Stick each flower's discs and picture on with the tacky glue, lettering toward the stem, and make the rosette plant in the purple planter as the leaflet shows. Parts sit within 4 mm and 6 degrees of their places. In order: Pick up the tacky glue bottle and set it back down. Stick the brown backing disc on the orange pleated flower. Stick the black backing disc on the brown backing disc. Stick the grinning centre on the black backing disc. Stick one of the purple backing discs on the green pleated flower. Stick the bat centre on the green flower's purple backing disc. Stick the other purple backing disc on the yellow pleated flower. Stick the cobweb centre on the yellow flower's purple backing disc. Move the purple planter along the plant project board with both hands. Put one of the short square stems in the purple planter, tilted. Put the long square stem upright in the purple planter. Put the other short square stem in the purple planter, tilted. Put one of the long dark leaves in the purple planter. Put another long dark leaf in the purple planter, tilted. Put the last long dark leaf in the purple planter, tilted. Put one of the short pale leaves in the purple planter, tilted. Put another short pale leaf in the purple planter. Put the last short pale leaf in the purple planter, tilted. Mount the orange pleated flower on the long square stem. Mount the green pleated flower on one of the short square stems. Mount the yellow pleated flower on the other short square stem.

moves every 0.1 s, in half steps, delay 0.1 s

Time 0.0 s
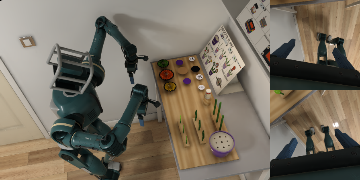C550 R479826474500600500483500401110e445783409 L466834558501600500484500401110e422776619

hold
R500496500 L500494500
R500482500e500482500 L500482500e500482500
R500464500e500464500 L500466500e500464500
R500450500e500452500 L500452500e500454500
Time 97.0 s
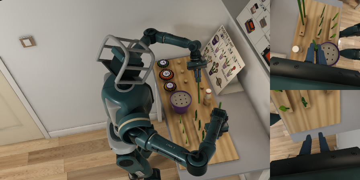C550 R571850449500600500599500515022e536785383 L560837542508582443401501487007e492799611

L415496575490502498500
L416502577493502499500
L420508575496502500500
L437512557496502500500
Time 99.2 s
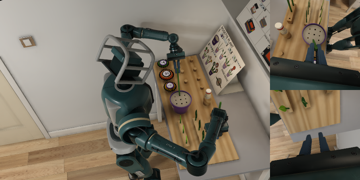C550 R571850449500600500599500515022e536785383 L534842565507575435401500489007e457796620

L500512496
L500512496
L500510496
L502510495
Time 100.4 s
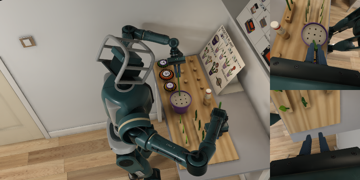C550 R571850449500600500599500515022e536785383 L534849562507575435401500489007e459798620

L502510495
L502510495
L500510496
L500510496
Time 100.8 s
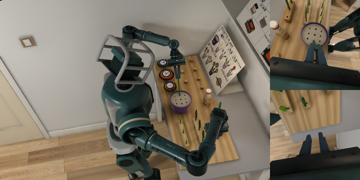C550 R571850449500600500599500515022e536785383 L534851561507575435401500489007e460798619

L500510496
hold
hold
L501504497498500501511
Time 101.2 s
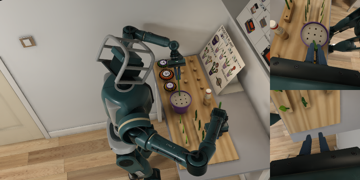C550 R571850449500600500599500515022e536785383 L534852560507575435401500489007e460799619

hold
hold
hold
R500498504 L499496503
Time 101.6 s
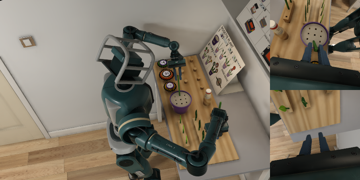C550 R571850449500600500599500515022e536785383 L534853560507575434401499489018e461799619

R508492525503500501500 L498480517
R517486550507500501503e522492534 L497464533503500501500
R525480575510500502500e532492553 L495466543506492503500
R530478593511498503500e538494568 L494478546508484507500
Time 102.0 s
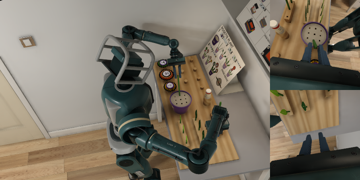C550 R573848453500600502599500515022e538784387 L534849563507575435401499489018e459798620

R530480602510498502500e537498576 L494496546513476511500
R532478605509500500500e533496582 L494506550514472513500
R533478602509502500500e529494586 L493514551516470514500
R535474601509502500500 L493516551516470514500
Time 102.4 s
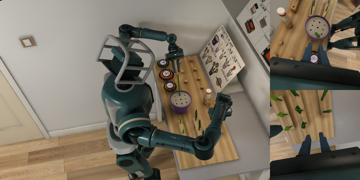C550 R579844473498600509599500515025e546783402 L533847573511581442404494474018e454795620

R534474597509500500500 L493516547516470514500
R531476590509500500500 L492514545516470514500
R525484570 L492514545516468514500
R516492548504500500500 L492514545516470514500
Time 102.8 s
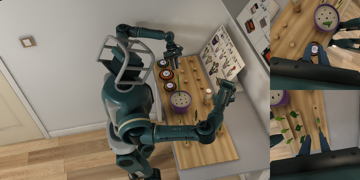C550 R587839493498599515599500515025e550783420 L531850583514588455413489453018e450794619

R508498525 L491512543516470514500
L493510542518470513500
L490510541518468513500
L489510540516470514500
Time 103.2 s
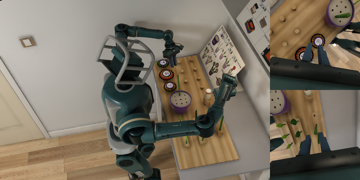C550 R589838500497599517599500515025e551784427 L529852592513594469427488433018e448793619

L488510538516470514500
L490508537518470513500
L487506536517470511500
L486506534515470512500
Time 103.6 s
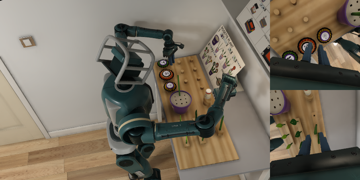C550 R589838500498599517599500515025e551784427 L527854600509598483445491417018e448793619

L483506533516470514500
L484506531515472512500
L487504527514476511500
L490504519511482508500
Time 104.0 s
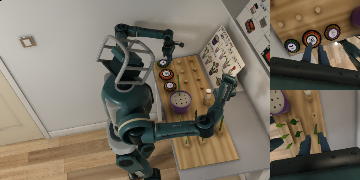C550 R589838500498599517599500515025e551784427 L524855607503600496464497407018e448793619

L496502509506490503500
hold
hold
R502522504
